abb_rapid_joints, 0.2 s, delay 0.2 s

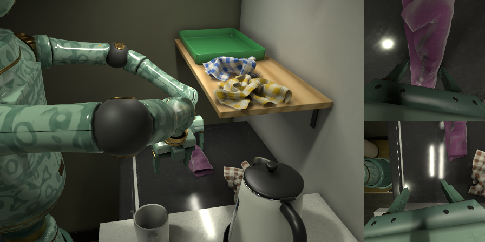R joints 104 26 -117 96 -91 62 -54, 462 -61 135, -4 28 -96, 99 16 1, 80. L joints 85 23 -113 60 120 -65 -39, 575 181 18, 5 -14 -99, 100 0 5, 79. Torso joints 385. Base. Camera 348 -768 679, 18 86 -48, 98 -21 -1
T_ROB_R: MoveAbsJ [103.6,25.6,-116.6,96.4,-90.8,62.0,-53.7], vmax, fine, tool0;
T_ROB_R: g_MoveTo 79.8;
T_ROB_L: MoveAbsJ [85.5,23.3,-113.3,59.7,119.9,-64.9,-39.0], vmax, fine, tool0;
T_ROB_L: g_MoveTo 79.1;
Set_torso [385.4];
Set_base [0.0,0.0,0.0];

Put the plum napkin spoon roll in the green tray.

T_ROB_L: MoveAbsJ [85.5,23.2,-113.3,59.4,120.1,-65.1,-39.1], vmax, fine, tool0;
T_ROB_L: g_MoveTo 60.4;
Set_base [0.2,0.0,0.0];
